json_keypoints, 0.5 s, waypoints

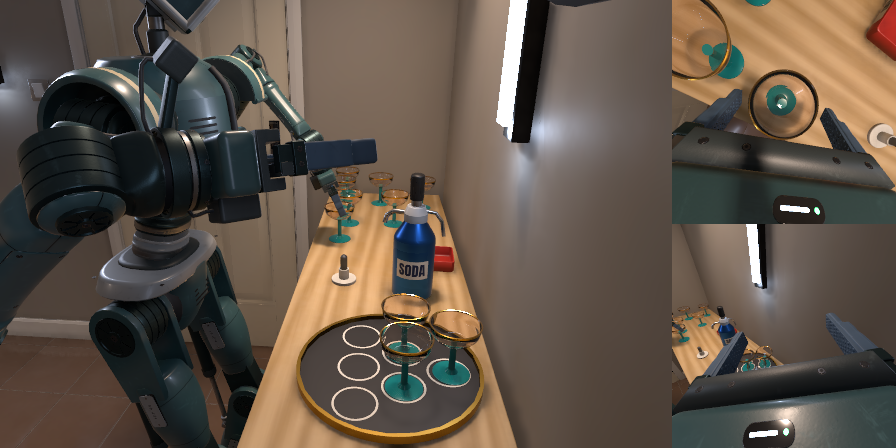R 418 -396 480, 68 73 -7, 71 -64 28, 110. L 254 496 112, 35 15 -93, 36 -93 -1, 110. Base. Camera 517 -821 588, -19 91 -37, 98 20 -1
{"right": {"points": [335.8, -483.3, 488.8, 371.3, -354.2, 462.4, 464.1, -437.8, 498.5]}, "left": {"points": [212.7, 477.9, 222.7, 277.8, 434.9, 110.7, 230.9, 556.2, 112.3]}, "base": [0.0, 0.0, 0.000]}

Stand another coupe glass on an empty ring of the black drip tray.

{"left": {"points": [219.5, 482.2, 198.5, 283.7, 442.2, 87.2, 239.9, 556.0, 87.8]}, "base": [-0.5, 0.0, 0.000]}
